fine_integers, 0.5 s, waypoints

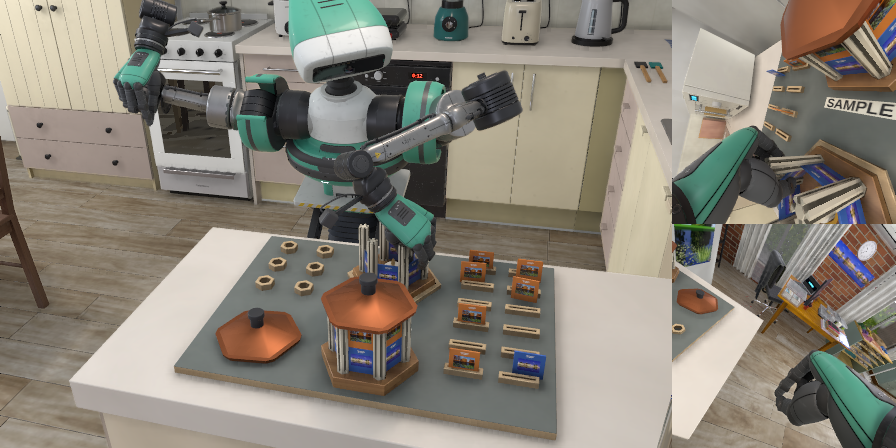R 399 -325 287, 0 0 -100, 99 -12 0, 0, tips 13 41 123, 19 51 125, 6 44 68, -10 41 60, -21 40 55. L 512 256 85, -41 11 -90, -45 -89 9, 6, tips 15 -32 124, 15 -61 125, 6 -44 71, -10 -40 63, -21 -39 57. Base. Camera 1543 412 718, -85 -25 -47, -27 96 -3
39888,-32532,28695,23507,20834,-27,0,1277,4073,12306,1909,5080,12534,616,4379,6839,-959,4083,6041,-2135,4023,5469,51228,25569,8506,-29623,7409,6882,596,1511,-3153,12430,1547,-6063,12537,606,-4434,7064,-965,-3973,6314,-2093,-3886,5707,0,0,0

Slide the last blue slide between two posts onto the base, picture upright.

39887,-32524,28700,23506,20834,-27,0,1470,4404,12200,1909,4832,12446,614,4377,6811,-966,4092,6028,-2105,4025,5458,51567,25906,14548,-29554,7596,6796,477,1510,-3299,12424,1510,-6158,12568,614,-4329,7410,-963,-4070,6580,-2098,-3887,5899,1,-4,-3
